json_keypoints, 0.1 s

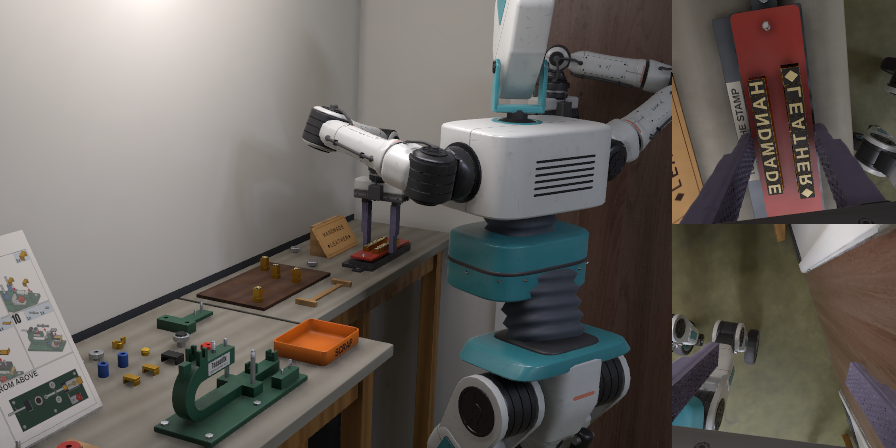R 280 -340 241, 0 0 -100, 0 -100 0, 128. L 488 11 35, -1 0 -100, -89 -46 0, 58. Base. Camera -1237 1365 632, 79 -56 -24, -57 -82 2
{"right": {"points": [279.7, -339.9, 360.6, 279.9, -265.9, 240.5, 279.8, -413.9, 240.6]}, "left": {"points": [488.2, 10.3, 154.5, 452.9, -7.2, 34.6, 522.3, 29.0, 34.4]}, "base": [0.0, 0.0, 0.000]}

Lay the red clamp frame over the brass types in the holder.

{"right": {"points": [280.4, -339.9, 360.6, 280.6, -266.0, 240.6, 280.4, -414.0, 240.6]}, "left": {"points": [485.7, 11.5, 153.5, 455.2, -4.0, 33.5, 515.9, 27.4, 33.5]}}
